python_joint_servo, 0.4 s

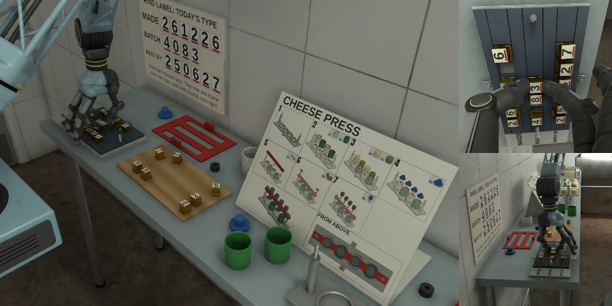R joints -4 49 44 109 -45 44 -100, 547 380 46, -6 0 -100, -99 11 6, 13, tips 0 -19 175, 30 94 176, 0 17 178, -30 94 176. Torso joints 498. Camera -25 -728 735, 59 58 -56, 71 -71 1
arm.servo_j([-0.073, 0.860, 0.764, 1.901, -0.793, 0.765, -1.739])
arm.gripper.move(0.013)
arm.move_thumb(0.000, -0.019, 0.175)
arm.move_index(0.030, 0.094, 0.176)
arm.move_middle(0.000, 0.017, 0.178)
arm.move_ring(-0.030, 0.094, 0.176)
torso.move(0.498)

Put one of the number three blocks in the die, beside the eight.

arm.servo_j([-0.074, 0.860, 0.763, 1.901, -0.794, 0.764, -1.738])
arm.gripper.move(0.016)
arm.move_thumb(0.000, -0.021, 0.175)
arm.move_middle(0.000, 0.019, 0.178)
